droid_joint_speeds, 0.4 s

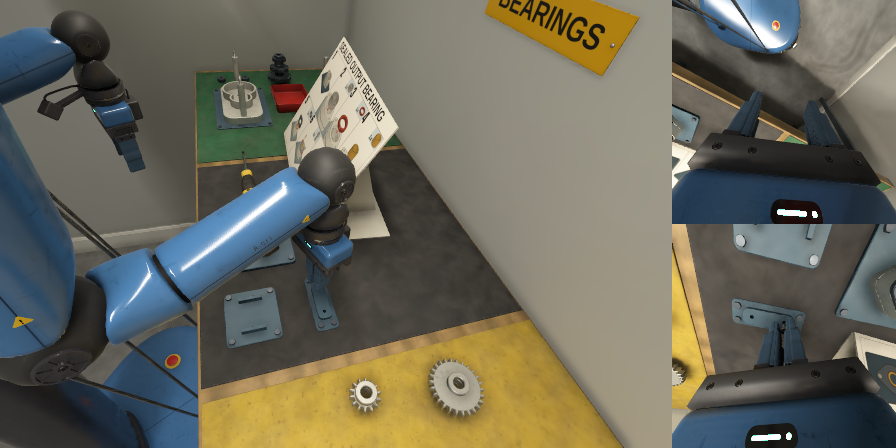R joints 1 -13 116 0 -104 0, 355 -223 42, 0 0 -100, 3 100 0, 9. L joints 0 -38 142 0 -105 0, 205 216 99, 0 0 -100, 0 100 0, 60. Torso joints 804. Base. Camera 119 -483 537, 50 49 -71, 76 -64 9

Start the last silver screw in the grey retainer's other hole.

[-0.05, 0.03, 0.23, 0.00, -0.25, -0.08, 1.00, 0.00, 0.00, 0.00, 0.00, 0.00, 0.00, 0.36, 0.000, 0.000, 0.000, 0.000]
